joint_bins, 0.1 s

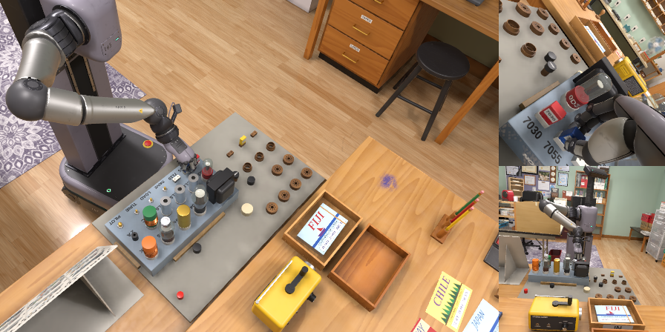R joints 119 56 43 120 -131 -56 90, 497 -188 94, 1 -1 -100, 98 -19 1, 6, tips 12 30 104, 20 49 104, 7 49 105, -8 37 47. Torso joints 686. Base. Camera 864 -747 1089, -17 54 -82, 89 44 11

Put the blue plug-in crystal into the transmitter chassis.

126 128 128 127 126 129 129 0 127 114 135 129 133 130 129 136 132 128 128 128 128 128 128 128
